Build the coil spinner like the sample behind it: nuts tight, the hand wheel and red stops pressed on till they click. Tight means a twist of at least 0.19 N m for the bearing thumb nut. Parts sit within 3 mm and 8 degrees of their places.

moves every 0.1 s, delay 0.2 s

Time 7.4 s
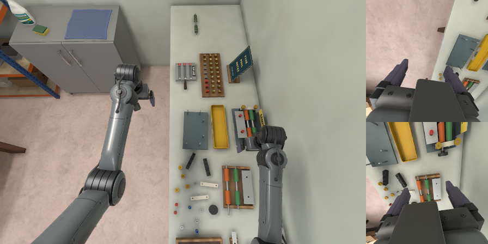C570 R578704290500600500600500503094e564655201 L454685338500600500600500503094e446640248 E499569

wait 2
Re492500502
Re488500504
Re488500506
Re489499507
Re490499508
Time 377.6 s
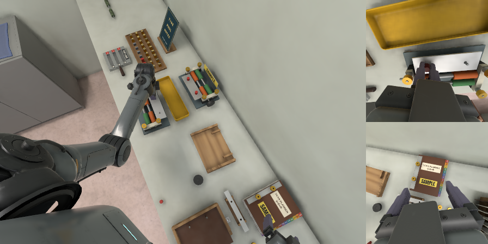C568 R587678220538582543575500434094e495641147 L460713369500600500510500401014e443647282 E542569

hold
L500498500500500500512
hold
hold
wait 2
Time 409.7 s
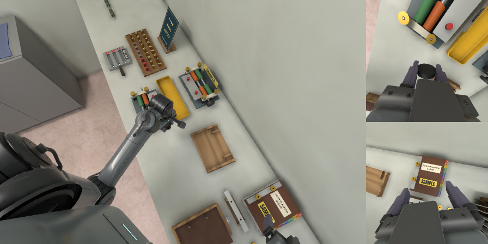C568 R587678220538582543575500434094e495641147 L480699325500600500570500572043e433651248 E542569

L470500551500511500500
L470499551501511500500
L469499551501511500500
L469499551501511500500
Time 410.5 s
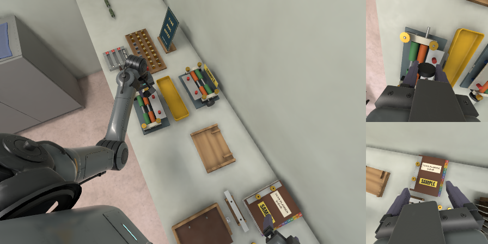C568 R587678220538582543575500434094e495641147 L453699370501600499589500545043e440647281 E542569

L477506537501502500500
L486519524
L493532512e489486519
L498536503e492490514
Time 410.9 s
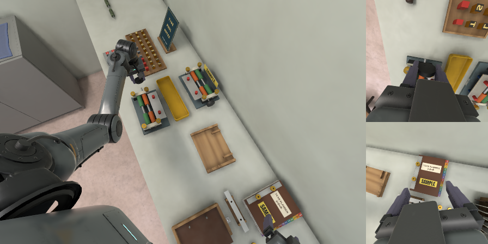C568 R587678220538582543575500434094e495641147 L441700390500600500592500538043e435638300 E542569

L499531500
L501522499
L501513500
L500506500500500500500
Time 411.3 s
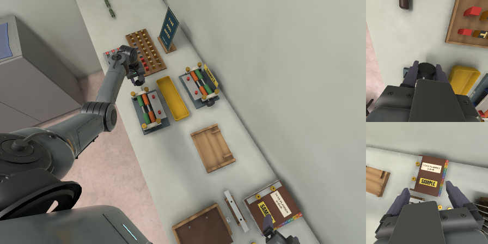C568 R587678220538582543575500434094e495641147 L439714393500600500592500538043e432634307 E542569

L500502500
hold
hold
hold
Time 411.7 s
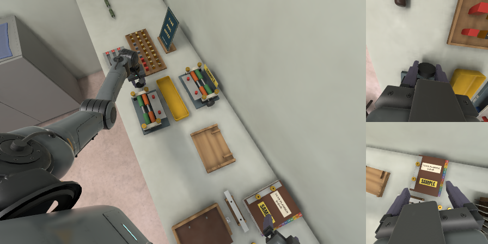C568 R587678220538582543575500434094e495641147 L439718393500600500592500538043e432632308 E542569

L499498500
L499497501
hold
hold
L500499500
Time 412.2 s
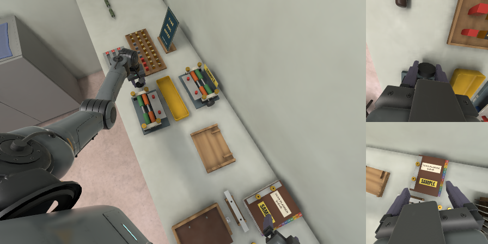C568 R587678220538582543575500434094e495641147 L438717393500600500592500538043e432632308 E542569

hold
hold
hold
L502500496
L503499492
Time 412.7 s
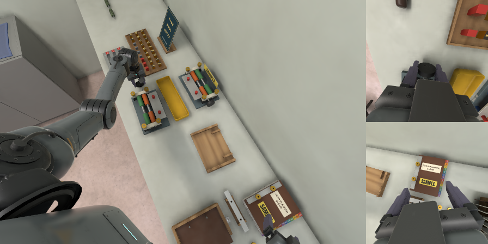C568 R587678220538582543575500434094e495641147 L438717393500600500592500538043e432632308 E542569

L504500490
L503500491
L502499495
L501500497
